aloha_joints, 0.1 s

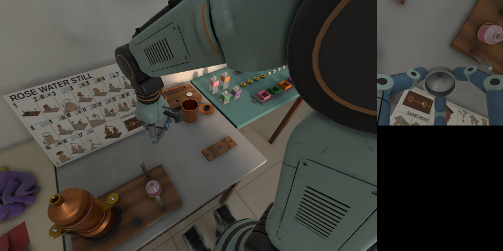R joints -14 -1 112 -3 58 -75, 374 87 192, 2 0 -100, 0 100 0, 42, tips 0 -29 146, 25 14 146, -25 15 146. Torso joints 184. Base. Camera 43 170 627, 53 -33 -78, -52 -85 0
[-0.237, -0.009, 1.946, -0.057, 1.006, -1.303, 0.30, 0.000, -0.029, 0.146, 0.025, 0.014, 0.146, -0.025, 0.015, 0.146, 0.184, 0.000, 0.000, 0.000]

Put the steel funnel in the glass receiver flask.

[-0.352, -0.077, 2.034, -0.076, 0.998, -1.181, 0.19, 0.000, -0.018, 0.143, 0.011, 0.006, 0.141, -0.012, 0.006, 0.141, 0.184, 0.000, 0.000, 0.000]
